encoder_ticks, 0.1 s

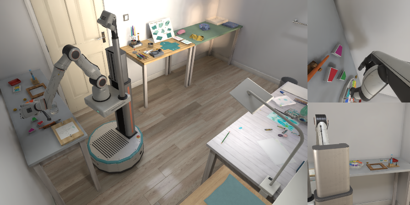R joints -2 21 118 109 -60 -95, 600 -201 96, -22 -73 -64, 95 -31 3, 48, tips 22 19 176, 21 115 178, 9 62 105, -14 57 93, -31 55 84. Torso joints 508. Base. Camera 835 1329 1196, -58 -51 -64, -66 75 0
2028,2291,3387,3293,1362,971,48,22,19,176,21,115,178,9,62,105,-14,57,93,-31,55,84,508,0,0,2048

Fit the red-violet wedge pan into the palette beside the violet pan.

2015,2261,3439,3121,1481,979,48,22,19,176,21,115,178,9,62,105,-14,57,93,-30,55,84,508,0,0,2048
